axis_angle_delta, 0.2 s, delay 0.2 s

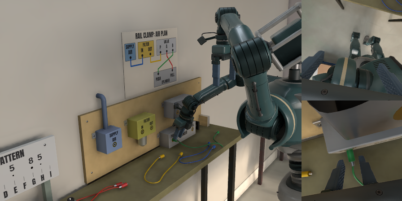R 586 -57 66, 38 -1 -92, -3 -100 0, 30. L 200 208 455, 0 0 -100, 0 -100 0, 110. Base. Camera -279 1177 677, 62 -74 -27, -77 -64 -3

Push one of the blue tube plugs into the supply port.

right position: -6.4 -0.6 2.6; rotation: 0.00 -0.03 -1.00 27.9
left position: 0.0 0.0 0.0
base: 0.0 0.0 0.0
